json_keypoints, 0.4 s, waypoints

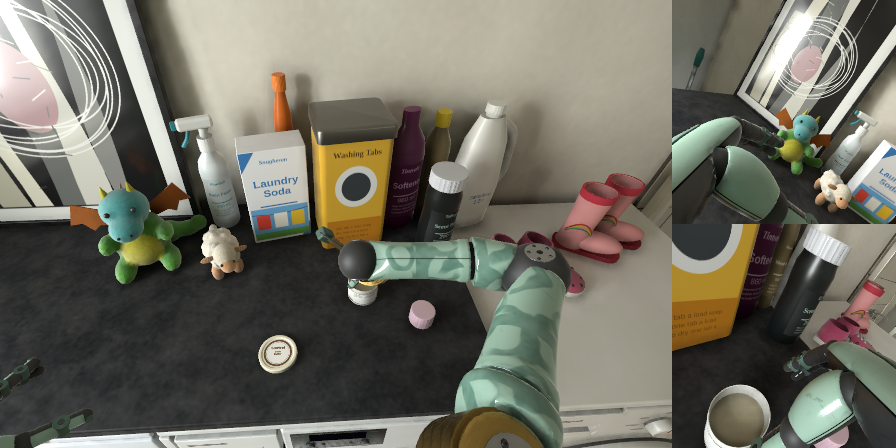R 342 -433 91, 33 -9 -94, -26 -97 0, 81, tips 13 -10 103, 18 89 104, 3 90 105. L 434 20 225, 18 -95 -25, -98 -19 1, 81, tips 13 10 103, 18 -89 104, 3 -90 105. Camera 111 -65 600, 50 -56 -67, -75 -67 0
{"right": {"points": [302.3, -422.7, 203.6, 355.1, -384.7, 90.9, 328.9, -481.8, 90.8], "thumb": [12.6, -10.4, 103.3], "index": [17.8, 89.0, 104.3], "middle": [3.4, 89.7, 105.3]}, "left": {"points": [411.8, 133.8, 255.6, 384.6, 10.2, 225.5, 483.3, 29.6, 224.7], "thumb": [12.7, 10.3, 103.3], "index": [17.8, -89.0, 104.3], "middle": [3.4, -89.5, 105.3]}}

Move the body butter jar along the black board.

{"right": {"points": [303.3, -422.6, 203.6, 355.9, -384.5, 90.8, 329.8, -481.6, 90.7], "thumb": [12.6, -10.3, 103.3]}, "left": {"points": [419.3, 60.7, 127.2, 410.2, -62.4, 86.0, 504.9, -28.3, 86.1]}}
